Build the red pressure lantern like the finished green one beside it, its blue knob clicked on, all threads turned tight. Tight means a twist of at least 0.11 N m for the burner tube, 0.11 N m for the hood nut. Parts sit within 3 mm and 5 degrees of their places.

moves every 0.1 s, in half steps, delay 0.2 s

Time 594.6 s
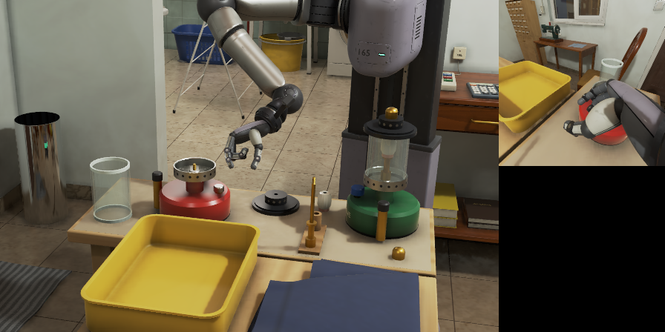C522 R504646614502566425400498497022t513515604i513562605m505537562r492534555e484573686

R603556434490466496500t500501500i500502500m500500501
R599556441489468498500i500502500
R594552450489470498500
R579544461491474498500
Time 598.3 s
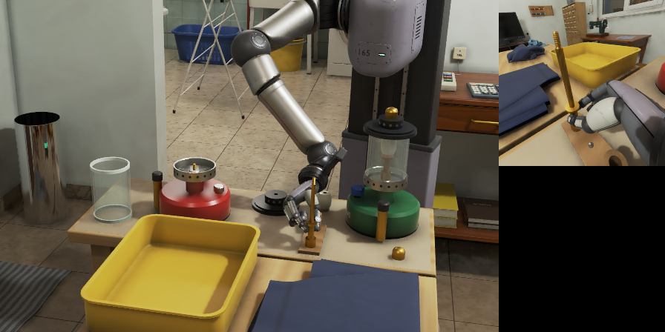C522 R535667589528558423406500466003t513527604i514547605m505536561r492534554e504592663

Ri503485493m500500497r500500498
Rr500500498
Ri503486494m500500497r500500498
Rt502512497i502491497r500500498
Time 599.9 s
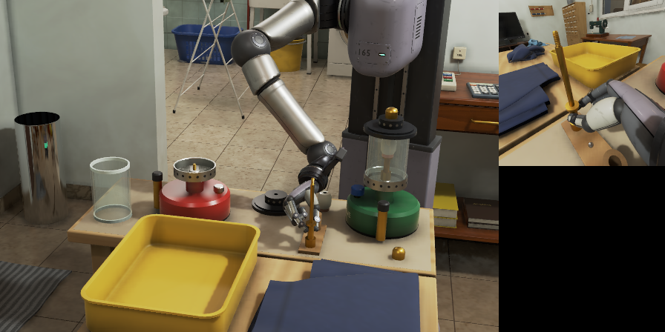C522 R535667589528558423406500465003t513527604i514548605m505538553r492536547e503592663

R456418530499512501500t501510497i501491497
R431424546500518500500t501511496i501489496
R412432558500522500500t502513496i502488496
R404436564500524500500t502515495i502486495
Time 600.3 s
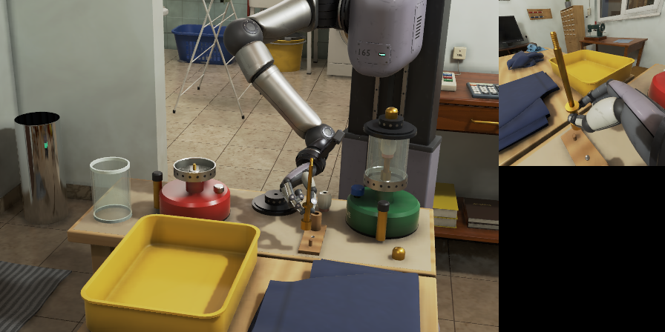C522 R530654591525557422405499469003t513528604i514548605m505538553r492536547e496582669

R400442569500526500500t502516495i503484494
R400446571500528500500t502517494i502484493
R399450573500528500500
R397454574500526500500e457474604
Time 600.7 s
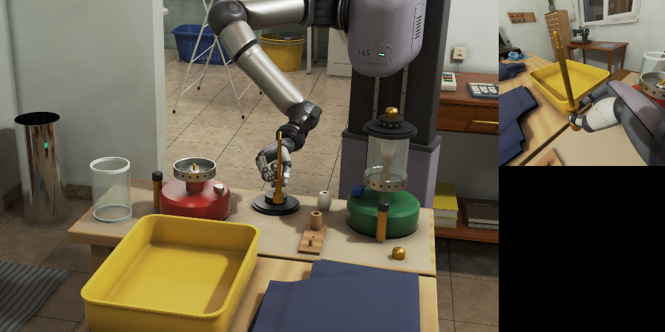C522 R514644602515557419402500482002t513528604i515548606m505538553r492536547e487574681

R397456574500526500500
R397458574500526500500
R396462573499526501500
R397468571499526501500
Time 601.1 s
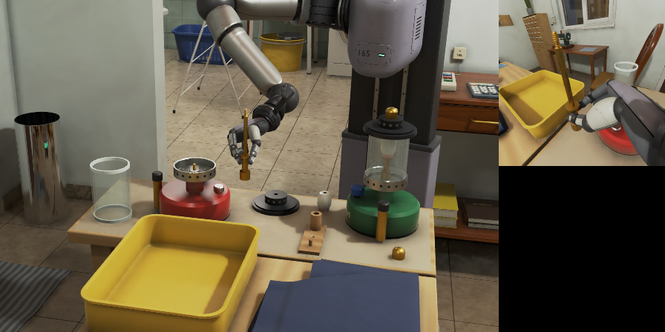C522 R496637613502558418400500497002t512528604i513548605m505538553r492536547e480570698

R400482569499526501500
R411498562500524500500
R436516544
R463528526500510500500
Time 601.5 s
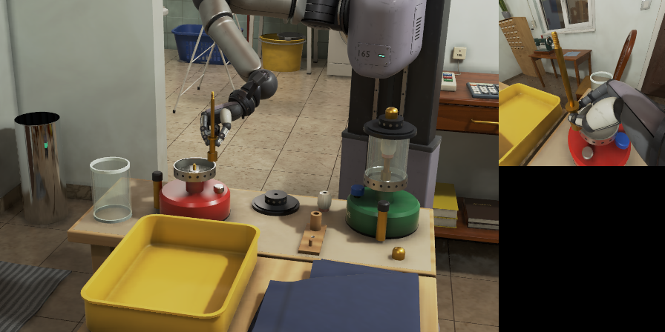C522 R479633625491557418401499511002t512528604i513548605m505538553r492536547e478570714

R484526512
hold
hold
hold
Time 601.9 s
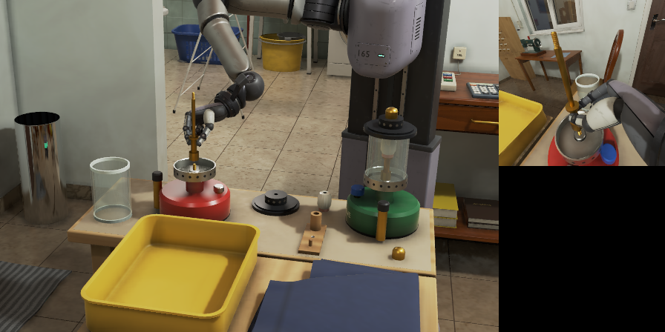C522 R472637629486557419401500517002t512528604i513548605m505538553r492536547e478571717

R503500500
hold
hold
R506500500
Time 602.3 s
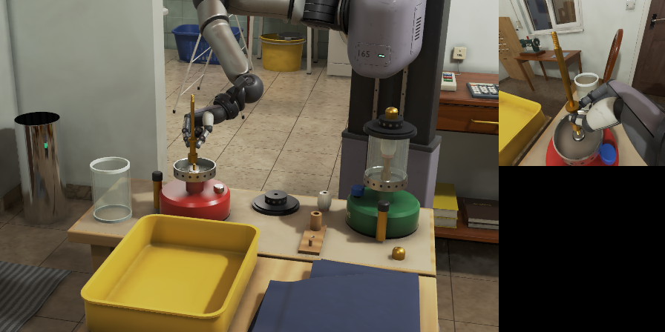C522 R472637630486557419401500517002t512528604i513548605m505538553r492536547e478571717

R507504501
R507508501
R506510500
R504512498
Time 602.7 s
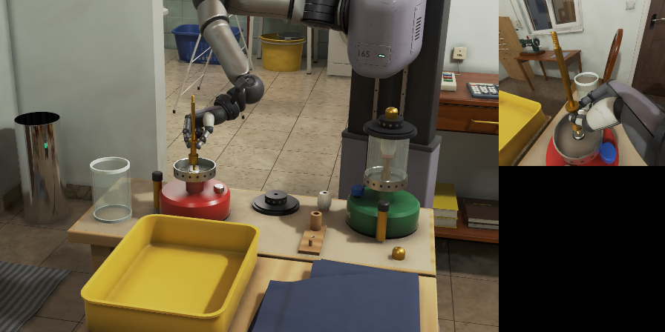C522 R473638630486557419401500517002t512528604i513548605m505538553r492536547e478572716

R503512500
R503514500
R501512501
hold
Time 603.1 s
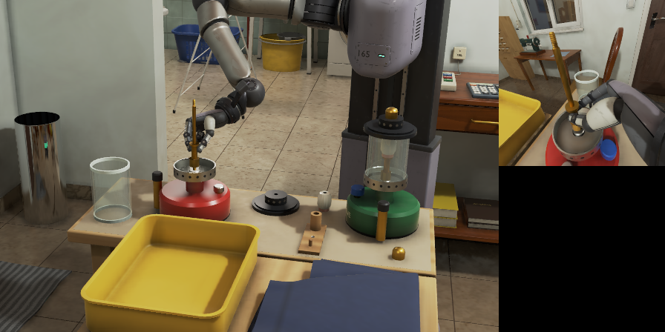C522 R473640629486557419401500517002t512528604i513548605m505538553r492536547e478572715

R503504500
hold
hold
hold
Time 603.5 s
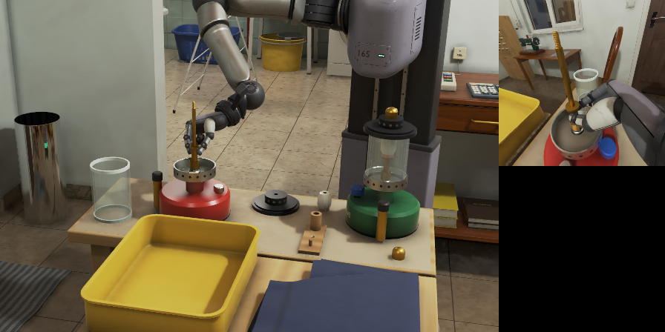C522 R473641630486557419401500517002t512528604i513548605m505538553r492536547e478573714

R504500498500516500500t503516495m500500499
R506500497500534500500
R508500494500560500500t503515495i503486494
R511498491499580501500e520522380
R512498490500592503500e532534372
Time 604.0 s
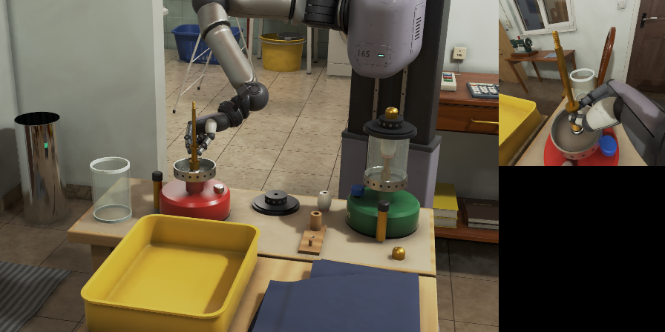C522 R473641630478557421404500527002t513528605i514547605m505538552r492536547e478573710

R514498488500600503500e542540373
R512500487501602501500t503514495e555526371
R512500487500604500500e569504368
R509500484500604500500e580492370
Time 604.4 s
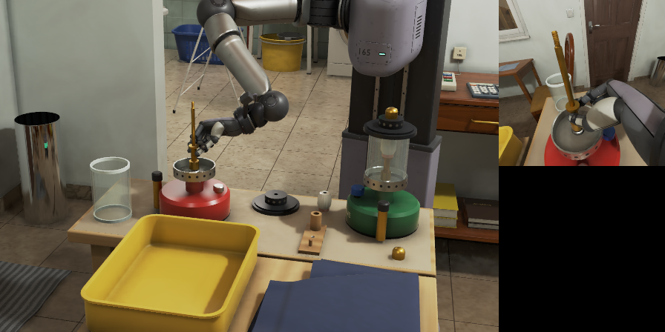C522 R474641629439557445433500574002t513528604i516548605m505538552r492536547e484578686

R505498483500600500500i499486494e584490384
R503496484499588501500e578492408
R502496486499570501500e566502430
R501498490499546501500t504513496i502486495e546504455
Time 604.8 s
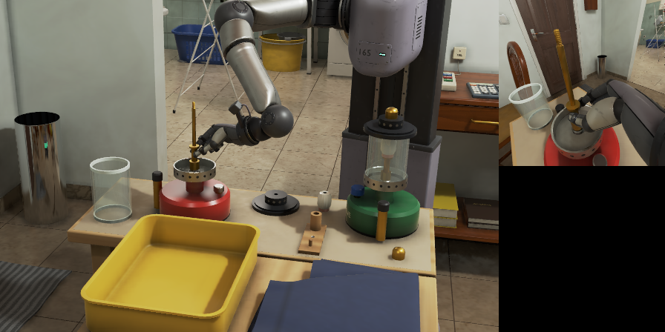C522 R474642629420557481476499597002t513529604i513548605m505538552r492536547e493577671

hold
hold
hold
hold
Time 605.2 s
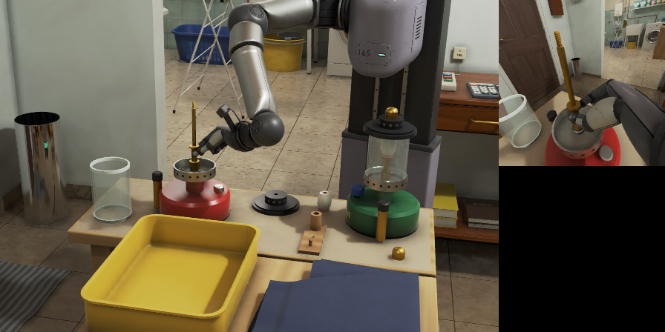C522 R474642628418557501501499600002t513530604i513550606m505538552r492536547e502577662

hold
R499498499499496499500t502506498i501492497
R499498499500494500500t499500500i500500501e501486499
R500498500500492500500t500498500i500501500e501482499
R500498500500488500500t501497500i500502499
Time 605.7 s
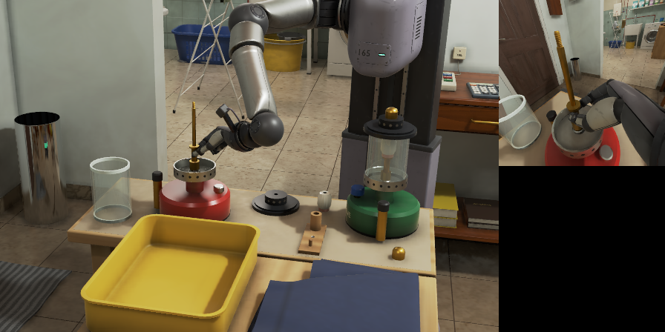C522 R474642628418557500500499600003t512529604i513551606m505538552r492536547e502576662

R500500503498478496500t501496500i500503499
R497502506498462493500t500492500i499508499m500500502r500499502e493446510
R493504510499432486500t500492500i500510499m500499506r500499504
R491506513502402480500i500506500m500499504r500499504
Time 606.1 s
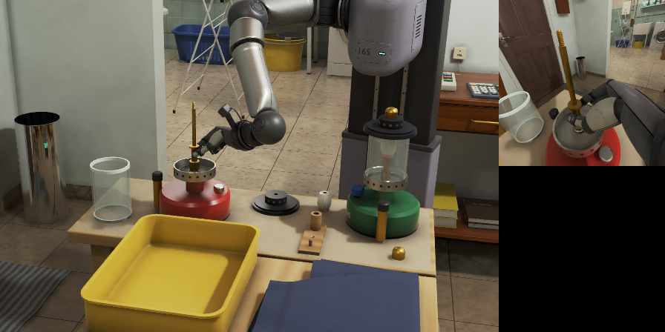C522 R474642628419558491489500599009t513525604i513555606m505538553r492536548e501572663

R490508517506382476500m500499506r500499505
R491512516510372474500m500500505r500499504
R494514513514366475500
R495514509517366478500t500499501m500500503r500500502
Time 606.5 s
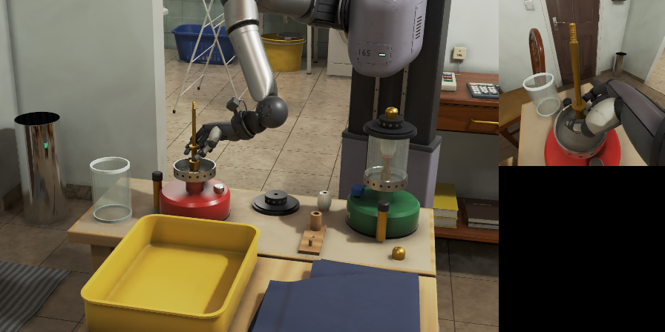C522 R472643628438565455443502582017t513519604i513561605m505536559r492534553e496561670

R496512504519364482500
R497512500522364485500m500500501
R497512497525364490500
R496512496525362496500
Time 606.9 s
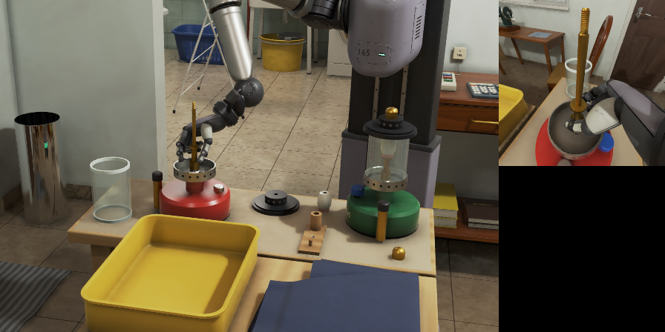C522 R471646628497575434401507513018t512518605i513561606m505536562r492534555e486550692

R496512496523364502500
R496510496517364505500
R493508496513368506500e465604574
R486502501507370507500e474614538
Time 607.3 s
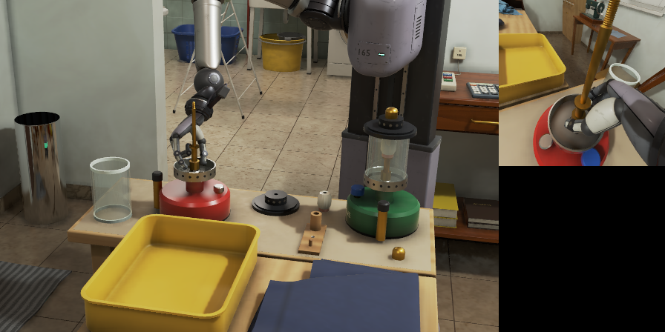C522 R473648627541582459419511442018t512518605i513561606m505536562r492534555e481555707

R484496499502372504500e486596479
R490494496500372500500e499582429
R501494493497370497500
R509496490497372497500
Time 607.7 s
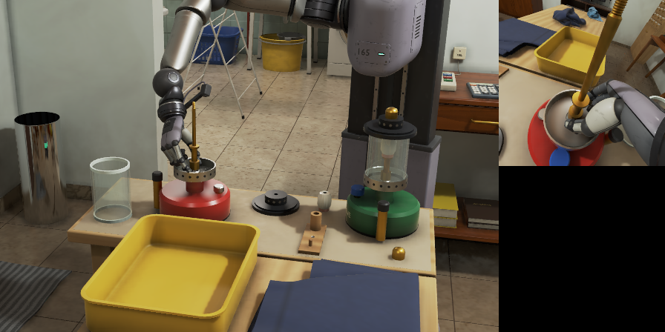C522 R471649628553585499477513404018t512518605i513561606m505536562r492534555e478570708

R512496492498388496500
R511494494498412496500
R510494498500444497500
hold
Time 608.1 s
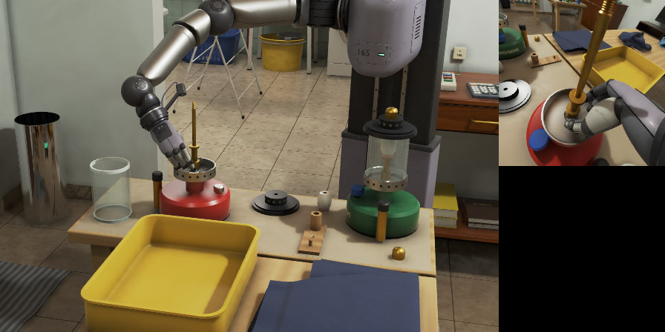C522 R472649627546584528534513407018t512518605i513561606m505536562r492534555e482578691

hold
hold
hold
hold
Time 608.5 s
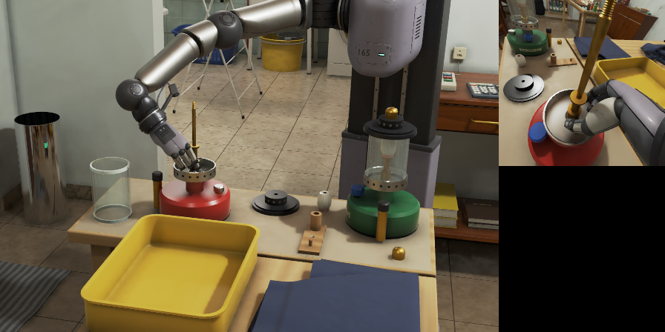C522 R472648627541584536550512414018t512518605i513561606m505536562r492534555e487584681

hold
hold
hold
R504496501
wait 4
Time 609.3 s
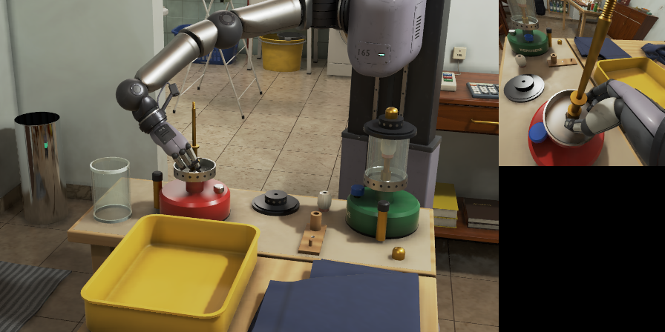C522 R472648627541584536550512414018t512518605i513561606m505536562r492534555e487584681

Rt500506500i500494500
hold
Rt500506500i500494500
Rt500501500i500494500
Ri500494500
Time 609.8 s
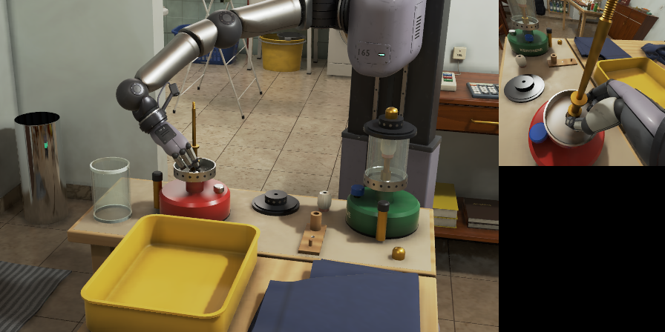C522 R472648627541584536550512414012t513522605i513556606m505536562r492534555e487584681

Ri501493500
Rt501508498i501495498
Rt501514496i502491496m500500498r500500498
Rt501519494i502487494m500500497
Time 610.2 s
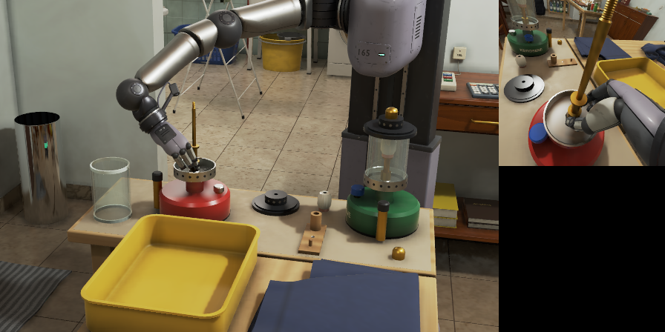C522 R472648627541584536550512414010t513521605i513552606m505536563r492534555e487584681

Rt501517495r500500497
R501498501499508501500i502486495m500500497
R501498501499526501500m500500497r500500498
R499498504500550500500r500500498
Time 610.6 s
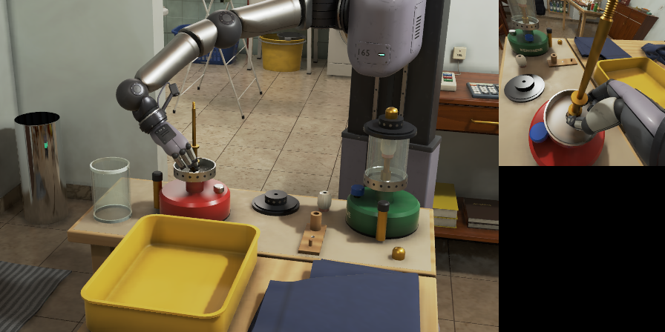C522 R472648627542584536550512414008t513524604i513552605m506536559r492534553e487584682

R497498506500576500500m500500497r500500498
R498498509500594500500
R499498510499604501500m500500497r500500498
R499498510497608500500
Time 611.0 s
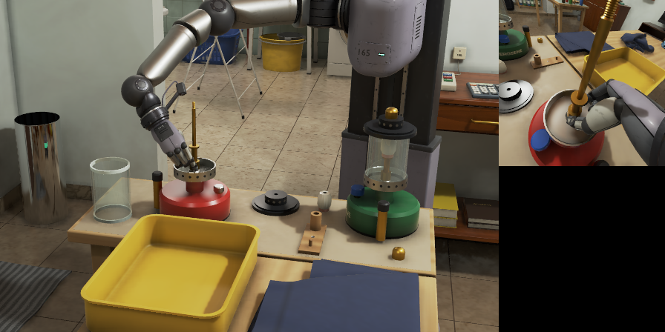C522 R472648627549584523524512404008t512524604i513552605m506537556r492534551e482578691

R502498510497610500500
R505500507497610500500t502516496m500501498r500501498
R507500507497610500500
R507498507497610500500
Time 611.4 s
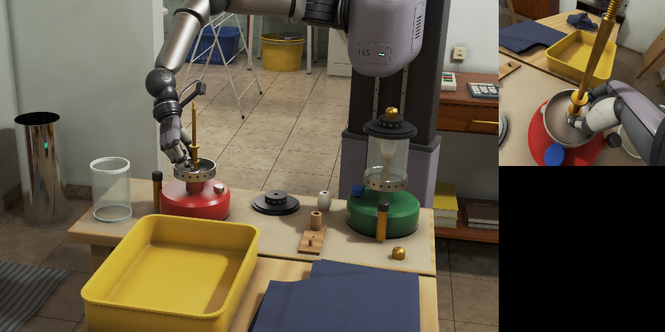C522 R472649628552584488459512410008t512524604i513552605m506537554r492534549e478567712

R506496508497610500500
R503496508500612500500t505516495i502487496r500501499
R503496508501612501500
R503498508502612504500e571442368
